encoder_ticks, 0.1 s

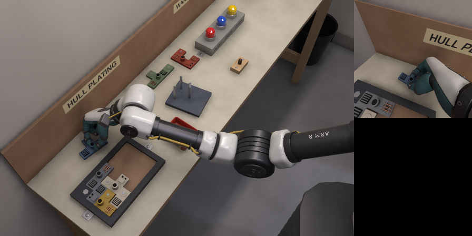R joints 45 3 62 8 -60 32, 707 -222 25, 20 41 -89, 91 -43 0, 3, tips 15 33 124, 16 59 125, 6 44 67, -10 40 59, -21 39 53. Torso joints 359. Base. Camera 368 270 945, 11 -56 -82, -98 -18 0
2560,2080,2750,2138,1361,2414,3,15,33,124,16,59,125,6,44,67,-10,40,59,-21,39,53,359,0,0,2048

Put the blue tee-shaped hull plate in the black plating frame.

2566,2081,2782,2142,1321,2413,0,16,43,121,18,49,122,6,44,65,-10,41,57,-21,40,52,359,0,0,2048
